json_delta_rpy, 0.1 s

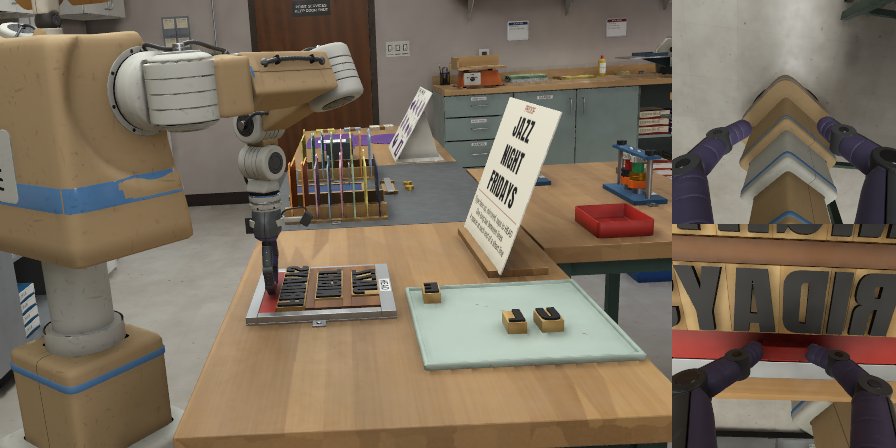R 340 -108 30, 0 0 -100, -80 -60 0, 33, tips 0 -25 145, 0 25 145. L 299 300 117, 0 1 -100, 71 -70 0, 56, tips 0 37 146, 0 -36 147. Base. Camera -591 -1007 467, 76 60 -25, 61 -79 -6

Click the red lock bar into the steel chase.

{"right": {"position": {"x": 0.0, "y": 0.3, "z": -3.7}, "grip": 0.14}, "left": {"position": {"x": -0.5, "y": 0.1, "z": 0.2}}}
